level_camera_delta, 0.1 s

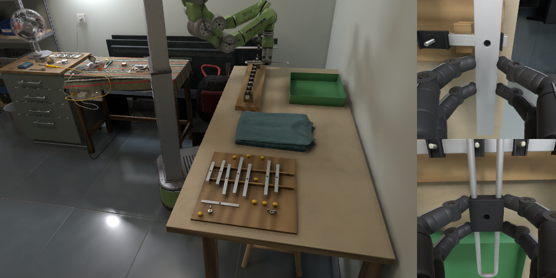R 317 668 1852, 0 100 0, 21 0 98, 34, tips 18 -24 146, 18 25 146, -18 25 146, -18 -25 146. L 325 667 2126, 0 100 0, 21 0 98, 20, tips 18 18 146, 18 -18 146, -18 -18 146, -18 18 146. Base. Camera 827, -2 54 84, 100 4 0

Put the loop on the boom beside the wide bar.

R500500501500500500485t500523492i500467487m500468487r500530487 L504508502500500501486t500479490i500531485m500530485r500471486 B500500500
